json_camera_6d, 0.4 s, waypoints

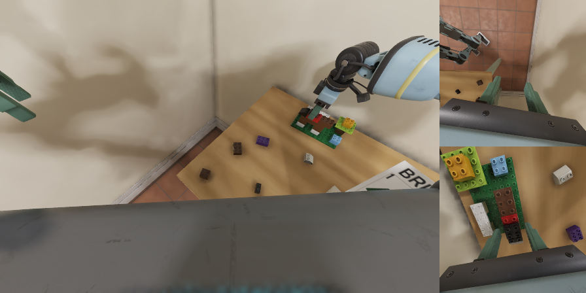R 369 -135 602, 0 49 87, -62 68 -39, 51. L -348 -76 271, 0 49 87, -61 -69 39, 51. Base. Head -3 60. Camera 551, 0 -50 -87
{"right": {"position": [0.369, -0.135, 0.602], "rotation": [0.784, 0.542, -0.303, -0.621, 0.680, -0.389], "gripper": 0.051}, "left": {"position": [-0.348, -0.076, 0.271], "rotation": [-0.790, 0.535, -0.300, -0.613, -0.690, 0.386], "gripper": 0.051}, "base": [0.000, 0.000, 0.000], "head": [-0.052, 1.052]}

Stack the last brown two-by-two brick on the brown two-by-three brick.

{"right": {"position": [0.337, -0.136, 0.568], "rotation": [0.794, 0.531, -0.296, -0.608, 0.689, -0.395], "gripper": 0.051}, "left": {"position": [-0.348, -0.076, 0.271], "rotation": [-0.790, 0.534, -0.300, -0.613, -0.690, 0.386], "gripper": 0.051}, "base": [0.000, 0.000, 0.000], "head": [-0.052, 1.052]}
